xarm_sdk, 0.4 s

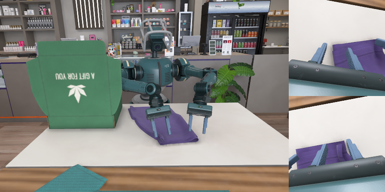R 670 -167 53, 50 5 -86, -9 -99 -11, 52. L 685 -3 53, 46 -33 -82, -46 -88 10, 54. Base. Camera 1387 -432 472, -92 24 -30, 25 97 -2
right.set_servo_cartesian([669.9, -167.2, 52.8, -172.9, -29.7, -8.7])
right.set_gripper_position(403)
left.set_servo_cartesian([685.5, -2.7, 52.5, 173.4, -34.1, -23.8])
left.set_gripper_position(415)
base.move(0.0, 0.0, 0.0)

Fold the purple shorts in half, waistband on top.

right.set_servo_cartesian([671.5, -167.2, 46.6, -172.9, -29.7, -8.8])
left.set_servo_cartesian([686.4, -6.3, 47.5, 173.3, -34.4, -23.8])
left.set_gripper_position(391)
base.move(0.1, 0.0, 0.0)
